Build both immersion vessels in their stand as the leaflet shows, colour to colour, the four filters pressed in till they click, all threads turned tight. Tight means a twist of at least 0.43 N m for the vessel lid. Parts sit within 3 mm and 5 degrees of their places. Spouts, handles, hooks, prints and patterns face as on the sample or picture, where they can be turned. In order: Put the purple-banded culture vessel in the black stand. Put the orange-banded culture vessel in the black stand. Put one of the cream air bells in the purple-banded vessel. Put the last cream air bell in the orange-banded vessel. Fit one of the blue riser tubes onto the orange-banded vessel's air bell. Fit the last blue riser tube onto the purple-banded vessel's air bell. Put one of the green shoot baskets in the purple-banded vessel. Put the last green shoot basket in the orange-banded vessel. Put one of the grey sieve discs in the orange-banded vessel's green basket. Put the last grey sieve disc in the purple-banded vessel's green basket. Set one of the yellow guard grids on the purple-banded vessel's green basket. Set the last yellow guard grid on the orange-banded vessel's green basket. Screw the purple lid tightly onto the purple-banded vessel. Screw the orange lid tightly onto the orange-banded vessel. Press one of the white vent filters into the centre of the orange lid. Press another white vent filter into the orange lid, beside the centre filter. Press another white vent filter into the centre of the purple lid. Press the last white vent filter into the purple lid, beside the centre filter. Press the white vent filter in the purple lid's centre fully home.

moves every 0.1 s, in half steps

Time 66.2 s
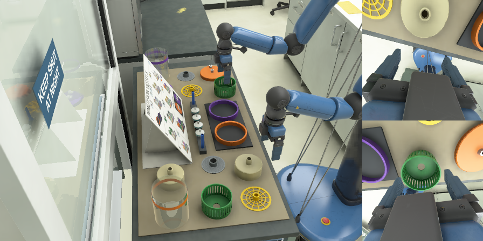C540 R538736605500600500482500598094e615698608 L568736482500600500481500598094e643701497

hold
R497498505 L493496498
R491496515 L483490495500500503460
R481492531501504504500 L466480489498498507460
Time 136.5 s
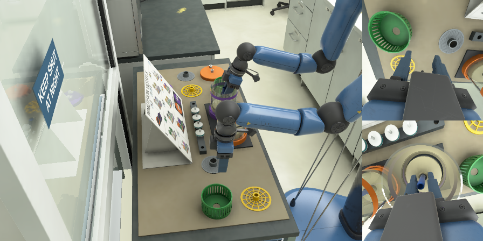C540 R534735563465594499499500600024e633694563 L522728458495600503500497600049e604678456

R500500500
R502492499
R502480499
R500460500
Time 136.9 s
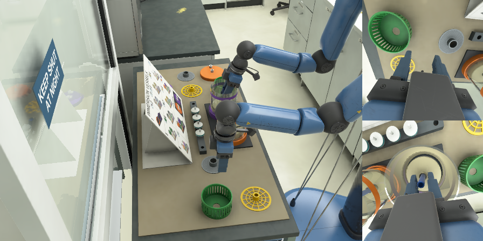C540 R534731563465594499499500600024e633694563 L522728458495600503500497600049e604678456

R500438500
R500428500
R501432502
R511446514500502497500
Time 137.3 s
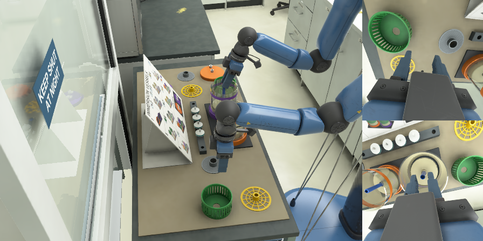C540 R534717563465594499499500600024e629693563 L522728458495600503500497600049e604678456

R529464536499508496500
R537482563498514494525
R539498584498518491500
R530514596500520490500
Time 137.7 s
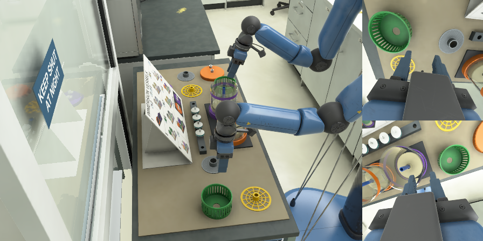C540 R542714578470595502510501599040e630694565 L522728458495600503500497600049e604678456

R513532597500520490500
R497546592498518491500
R483558585499518493500
R476564570501518492500
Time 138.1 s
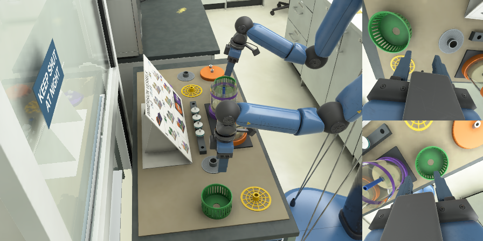C540 R541725598477597504524502597049e627693570 L522728458495600503500497600049e604678456

R477568552501518492500
R482560532502514496500
R491542515502508499500
R498524504
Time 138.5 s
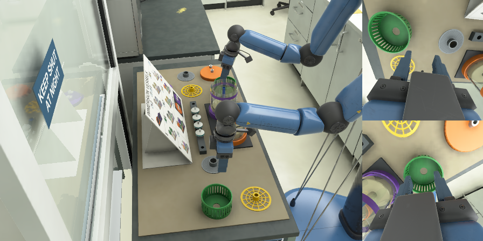C540 R538736604481598506533500594049e623691572 L522728458495600503500497600049e604678456

hold
hold
R499500498
hold
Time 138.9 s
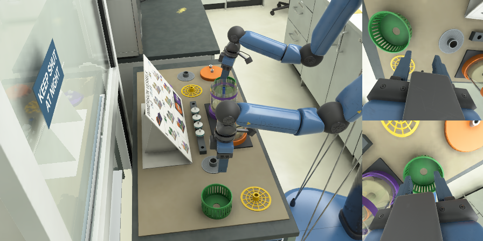C540 R538737604481598506533500594049e623691572 L522728458495600503500497600049e604678456

R500506500
R500516500
R502528499
R502538499
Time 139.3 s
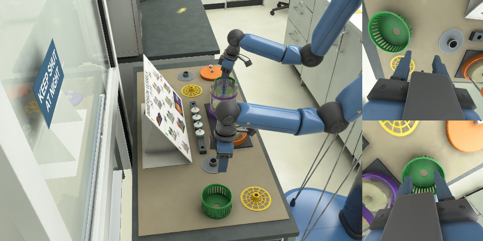C540 R538742604481598506533500594049e623692572 L522728458495600503500497600049e604678456

R500540500
R500532500
R500522500
R500516500
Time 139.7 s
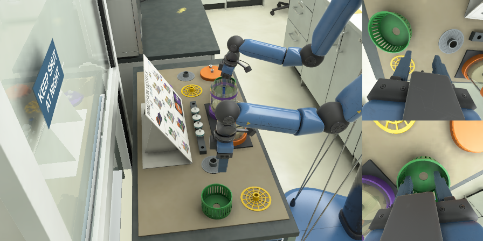C540 R538748604481598506533500594049e624692572 L522728458495600503500497600049e604678456

R500510500
R500506500
R500504500500500500517
hold
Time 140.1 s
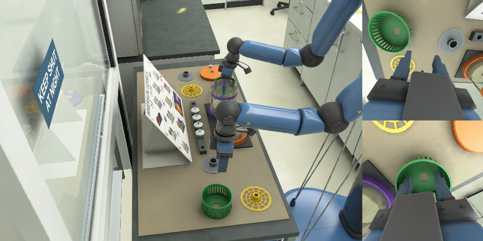C540 R538750604481598506533500594049e624692572 L522728458495600503500497600049e604678456

hold
hold
hold
hold
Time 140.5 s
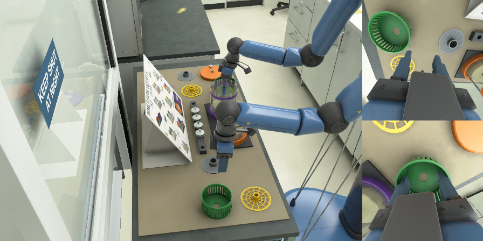C540 R538750604481598506533500594064e624692572 L522728458495600503500497600049e604678456

R500492500
R500480500
R500458500
R500434497500498500500
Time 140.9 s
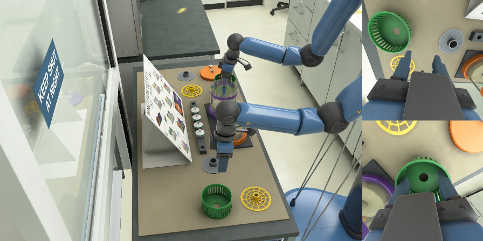C540 R538743604481598506533500595064e624692572 L522728458495600503500497600049e604678456

R501414494501494502500
R500404490501492502500
R499400486501490502500
R498400478501488504500
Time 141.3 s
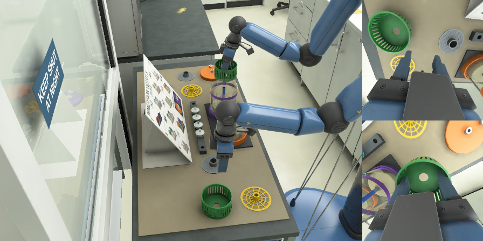C540 R538722602479598506526500597064e622691572 L522728458495600503500497600049e604678456

R497404467502488506500
R494410454503488508500
R490426436502486509500
R491448418501484507500
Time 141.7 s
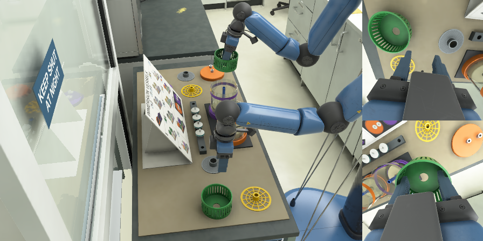C540 R536704590472596505516499599064e618690571 L522728458495600503500497600049e604678456

R489474406500484503500
R488502402498484497500
R488522408498484491500
R489534422498484488500
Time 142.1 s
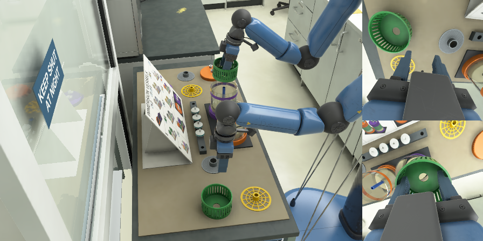C540 R533705569475597502504499600064e617690565 L522728458495600503500497600049e604678456

R492536445498488488500
R498530471498492491500
R501518489
R502508496
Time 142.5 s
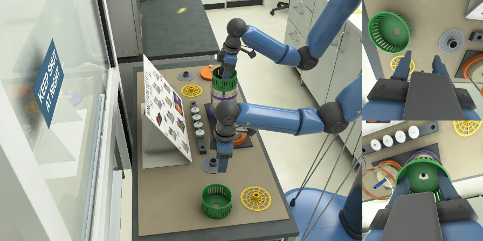C540 R532711563480598500499500600064e615689563 L521728458495600503500497600049e604678456

hold
hold
R500498500
hold
hold
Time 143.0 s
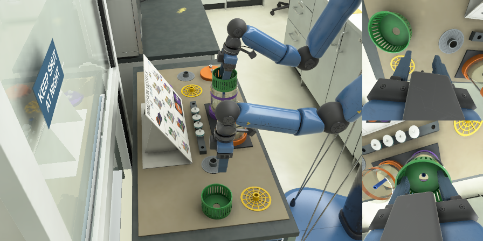C540 R532711563480598500499500600064e616690563 L522728458495600503500497600049e604678456

hold
R500496500
hold
hold
hold
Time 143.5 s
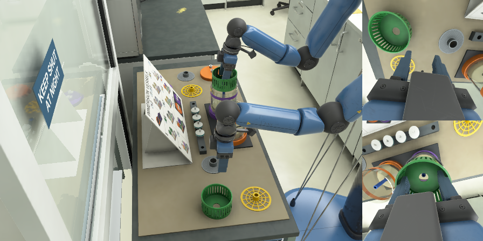C540 R532711563480598500499500600064e615689563 L522728458495600503500497600049e604678456

R500512500
R500526500
R501544502
R501558502
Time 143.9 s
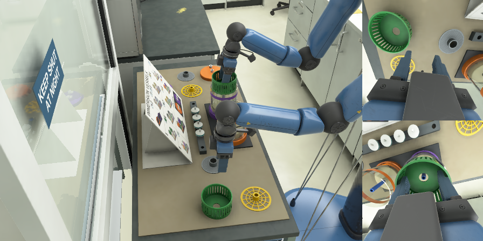C540 R532717563480598500499500600064e618690563 L522728458495600503500497600049e604678456

R500558500
R500552500
R500538500
R503524500
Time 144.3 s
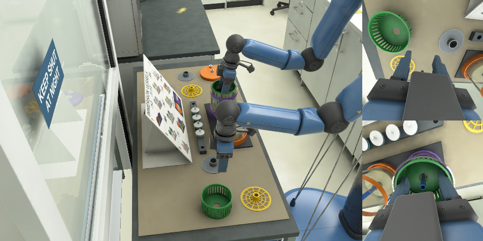C540 R532728563480598500499500600064e621691563 L522728458495600503500497600049e604678456

R503516500
R500516500
R500518500
R502520499
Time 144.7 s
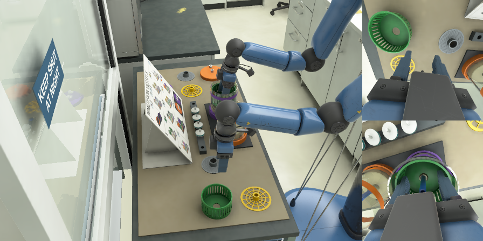C540 R532733563480598500499500600064e622692563 L522728458495600503500497600049e604678456

R500518500
R500514500
R500508500
R500506500
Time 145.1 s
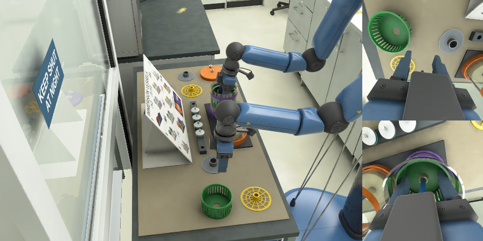C540 R532736563480598500499500600064e623692563 L522728458495600503500497600049e604678456

hold
hold
hold
R502498499500500500490
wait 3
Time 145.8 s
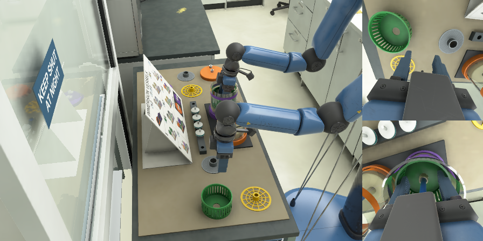C540 R532736563480598500499500600062e623692563 L522728458495600503500497600049e604678456

hold
hold
R501492502 L498502494500498500500
R501478502 L496506483
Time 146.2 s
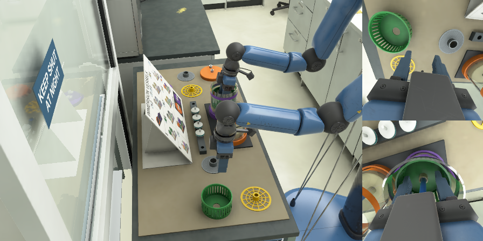C540 R532736563480598500499500600054e623692563 L521728458495600503499497600049e604678456

R500456500 L493516465499492498500
R499432498 L488526443499486496500
R499422498 L484532428498482494500
R502424499 L481532425498480494500
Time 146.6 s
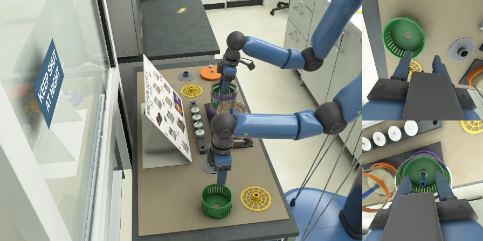C540 R532722563480598500499500600054e620691563 L519733446497600502490498599049e600674451

R518434493500498500500 L486528437496484495500
R547452485500494503500 L490518459498490497500
R577476477501490502500 L497508480
R594500471502490499500 L501500492
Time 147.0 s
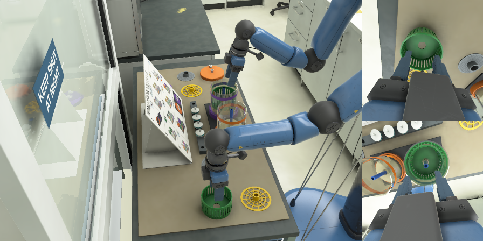C540 R541712560479598499495500600054e625692562 L516738436501600501481500598049e595669447

R600524469502490496500
R594546471503490490500
R578564476503490488500
R557576482501490489500 L498500501
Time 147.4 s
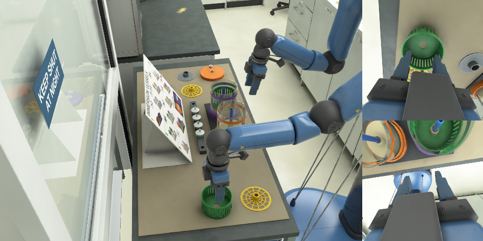C540 R562721553484599500487498599054e643695563 L516738436500600500481500598049e595669447

R537570489501492492500
R517550496501496494500
R507528499500498497500
R502510499
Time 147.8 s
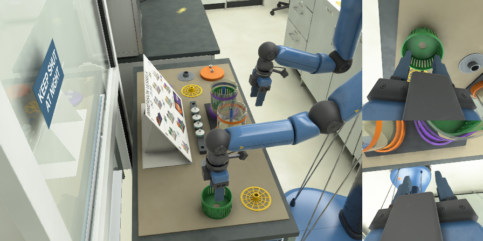C540 R567732552489599500483498598054e650695563 L516738436500600500481500598049e595670447

hold
hold
hold
L500510500
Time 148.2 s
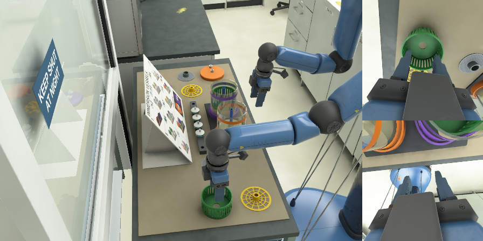C540 R567733551489599500483498598054e650695563 L516738436500600500481500598049e595670447

L501522502
L501534502
L500542500
L499538498
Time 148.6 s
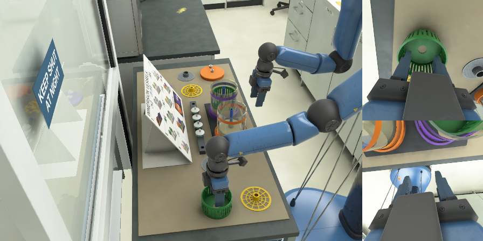C540 R567733551489599500483498598054e650695563 L516746436500600500481500598049e593668447

L500528500
L500518500
L500512500
L500508500
